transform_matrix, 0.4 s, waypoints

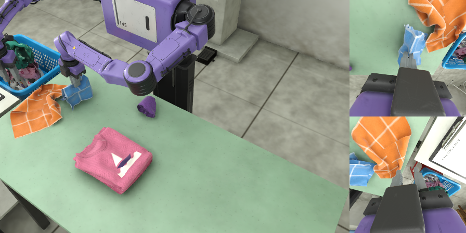R 480 -384 942, 0 0 -100, 58 -82 0, 34. L 340 -173 911, -1 -12 -99, -4 -99 12, 2. Base. Camera 924 706 1835, -54 -36 -76, -55 84 0
right matrix: 0.815 0.579 -0.003 0.480 0.579 -0.815 0.003 -0.384 -0.001 -0.004 -1.000 0.942; gripper: 0.034
left matrix: 0.999 -0.041 -0.006 0.340 -0.042 -0.992 -0.123 -0.173 -0.001 0.123 -0.992 0.911; gripper: 0.002
base: 0.000 0.000 0.000

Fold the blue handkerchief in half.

right matrix: 0.815 0.579 -0.003 0.480 0.579 -0.815 0.002 -0.384 -0.001 -0.003 -1.000 0.942
left matrix: 1.000 -0.017 -0.007 0.337 -0.019 -0.972 -0.235 -0.140 -0.003 0.235 -0.972 0.886; gripper: 0.000
